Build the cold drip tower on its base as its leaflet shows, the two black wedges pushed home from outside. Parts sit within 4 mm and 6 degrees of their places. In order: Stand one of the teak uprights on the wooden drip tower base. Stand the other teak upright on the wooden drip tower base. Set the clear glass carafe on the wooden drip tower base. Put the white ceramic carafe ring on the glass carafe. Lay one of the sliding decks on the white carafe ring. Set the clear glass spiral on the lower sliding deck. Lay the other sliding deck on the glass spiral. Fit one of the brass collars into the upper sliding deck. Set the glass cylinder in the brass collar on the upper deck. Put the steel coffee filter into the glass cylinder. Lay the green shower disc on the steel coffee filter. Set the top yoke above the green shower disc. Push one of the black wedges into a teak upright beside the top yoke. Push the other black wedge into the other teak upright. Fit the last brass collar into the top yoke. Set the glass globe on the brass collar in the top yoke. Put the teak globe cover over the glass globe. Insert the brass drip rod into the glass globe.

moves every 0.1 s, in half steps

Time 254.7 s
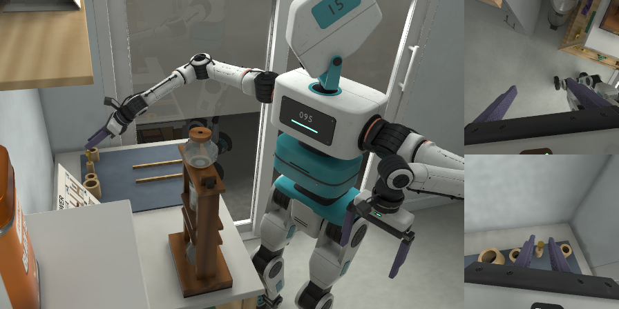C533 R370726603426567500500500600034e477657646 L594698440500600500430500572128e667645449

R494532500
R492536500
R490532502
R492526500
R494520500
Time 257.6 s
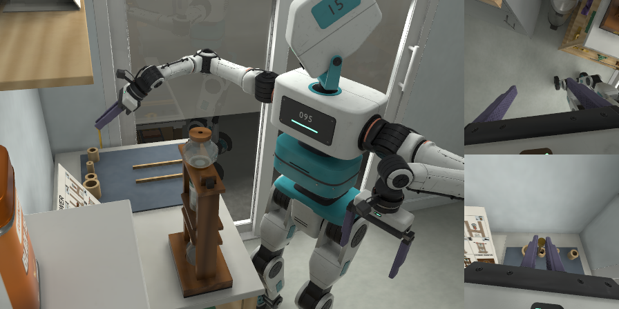C533 R389691580427567487483500599018e481653650 L594698440500600500430500572128e667645449

R560432436500486500500
R560432433500486500500
R560434433499486499500
R560434433499484499500
R559432434500484500500e477482463
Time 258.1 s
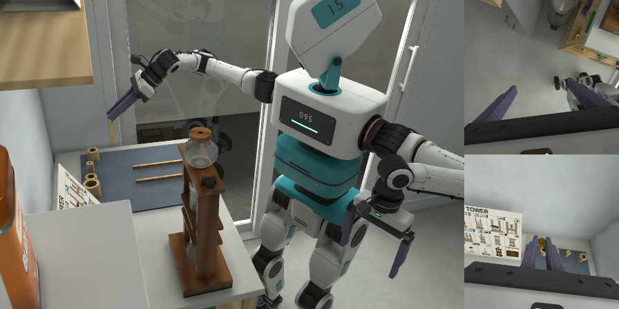C533 R407670561430567476468500595018e475652644 L594698440500600500430500572128e667645449

R560432436500486500500e474474458
R560432436500486500500
R560434436500484500500
R559432437500484500500
R562432437500486500500
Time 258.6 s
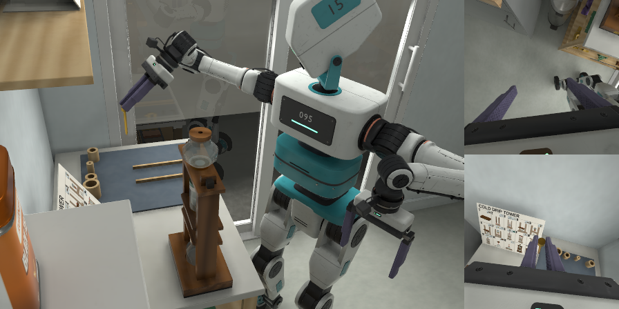C533 R422654545433567468456500590018e468645630 L594698440500600500430500572128e667645449

R563434436500486500500
R563436436500484500500
R563438436499484499500
R566438435497484500500e498452439
R567442434499482501500
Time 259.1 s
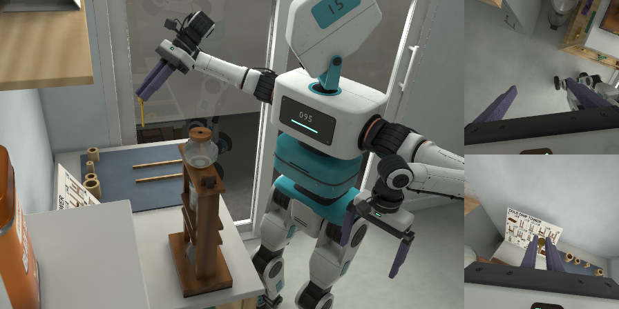C533 R440636527439567458444500583018e464633612 L594698440500600500430500572128e667645449

R570444434500480500500
R573446434500480500500e515444447
R574450432499480501500e521444452
R577452432499480501500e521454446
R580458432500478500500e519464442
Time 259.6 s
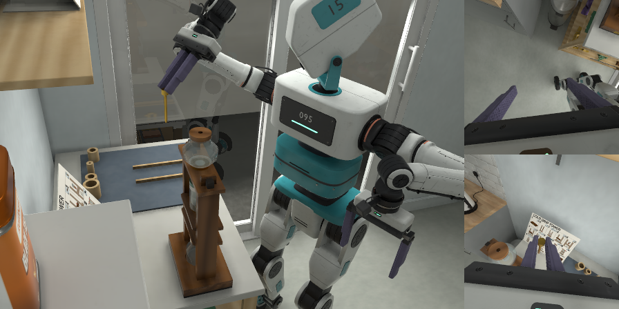C533 R460621509447567448430500571018e469619596 L594698440500600500430500572128e667645449

R581462433499476499500e522466442
R580468435497476500500e523472448
R576476439499478501500e523478451
R557490451500486500500e518486462
R538502467499492499500
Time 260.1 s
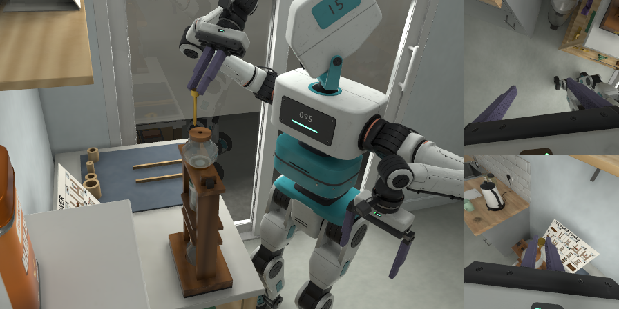C533 R482612490459567438416500555018e475612582 L594698440500600500430500572128e667645449

R517504483
hold
R500500500
hold
R500502500
R501506501
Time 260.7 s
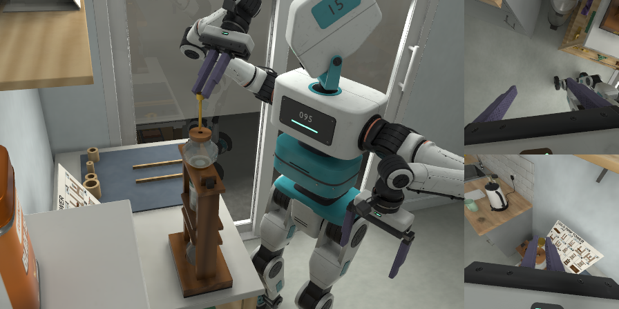C533 R484613488461567437416500554018e475612580 L594698440500600500430500572128e667645449

R500512503
R500518503
R501522501
R500514500
R500504500
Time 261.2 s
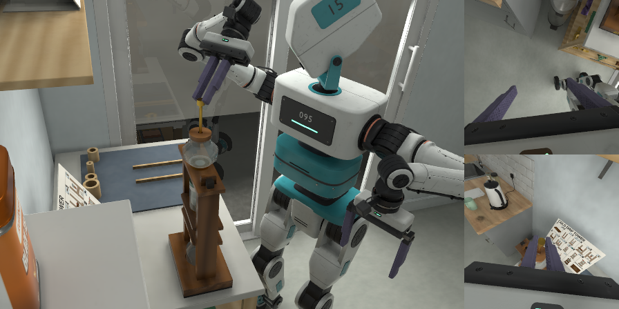C533 R485617488460567437416500554018e474614581 L594698440500600500430500572128e667645449

hold
hold
R500518500
R500536500
R497548500
R500550500
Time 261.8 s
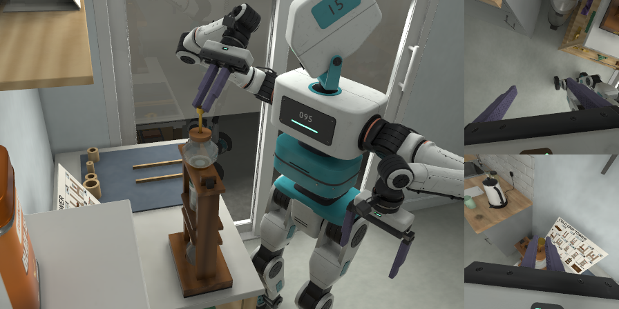C533 R484624488460567437416500554018e471617582 L594698440500600500430500572128e667645449

R500552500
R500550500
R500546500
R500536500
R500520500
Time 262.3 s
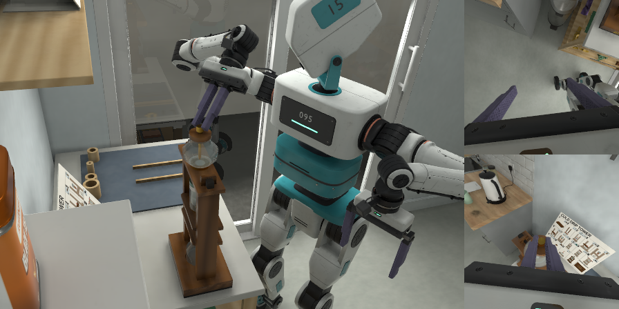C533 R484637488460567437416501554018e468624583 L594698440500600500430500572128e667645449

hold
hold
R500502500500500500540
R500502500500500500540
R500502500500500500540
R500502500500500500540
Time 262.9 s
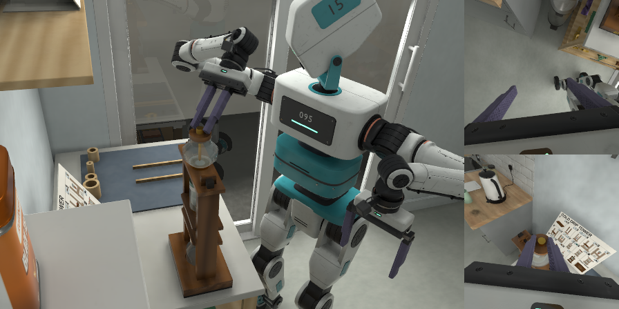C533 R484638488460567437416500553040e468624583 L594698440500600500430500572128e667645449

R500500500500500500531
hold
hold
R500500500
R500490503
R505472507
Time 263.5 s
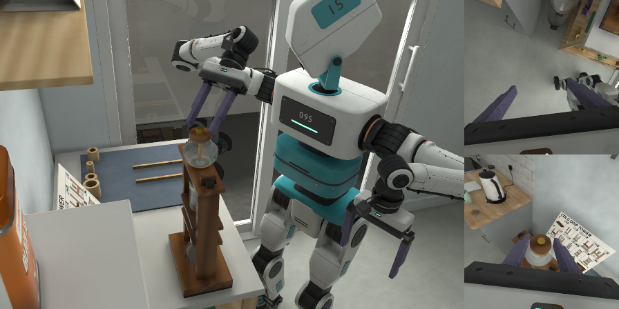C533 R484636489460567437416500554060e468624584 L594698440500600500430500572128e667645449

R508456518
R508448534e511470521
R502454555
R496474577
R491490591
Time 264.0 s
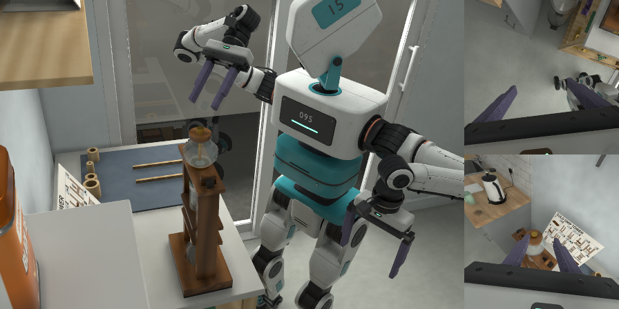C533 R485626503460567437415501553060e469619592 L594698440500600500430500572128e667645449

R489498597
R489500597
R490502590
R492502576
R493500556
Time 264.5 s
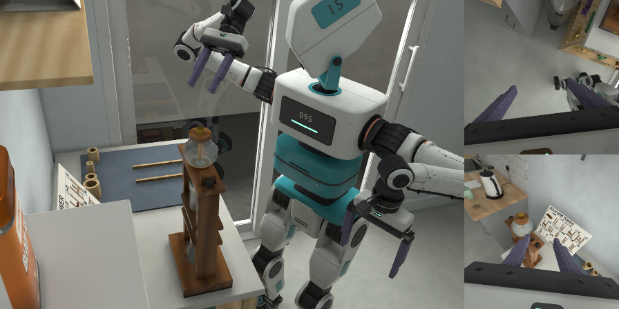C533 R483626525460566436415501553060e467625612 L594698440500600500430500572128e667645449

R496500531
R498502511
hold
R500500500
hold
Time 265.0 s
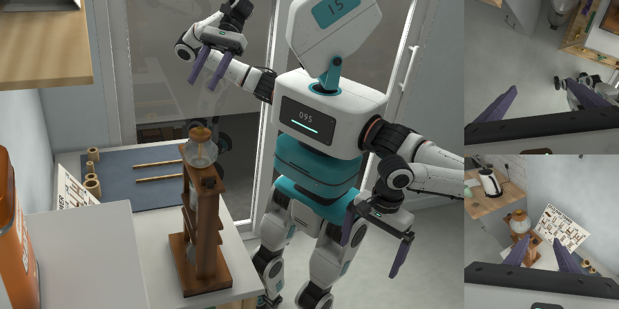C533 R482626530460567437415500553060e467627615 L594698440500600500430500572128e667645449

hold
hold
hold
hold
hold
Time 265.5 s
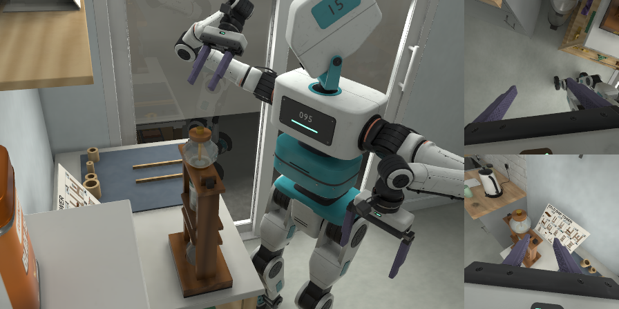C533 R482626530460567437416500554060e467626615 L594698440500600500430500572128e667645449

hold
hold
hold
hold
hold
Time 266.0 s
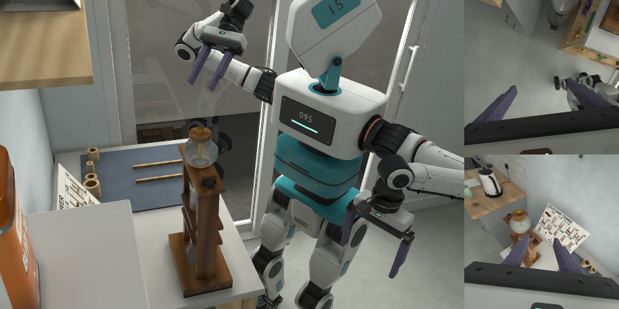C533 R482626530460567437416500554060e467626615 L594698440500600500430500572128e667645449

done
